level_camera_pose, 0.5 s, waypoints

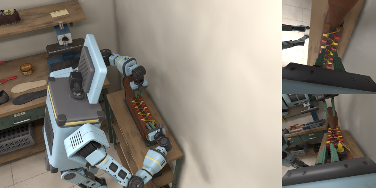R 55 1438 1086, -46 20 86, 88 0 47, 11. L -14 1367 1291, -1 100 0, 93 1 38, 26. Base. Camera 1617, 0 73 69, 100 0 0
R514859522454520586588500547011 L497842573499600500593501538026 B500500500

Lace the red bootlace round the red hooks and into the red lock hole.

R514859522454520586588500547000
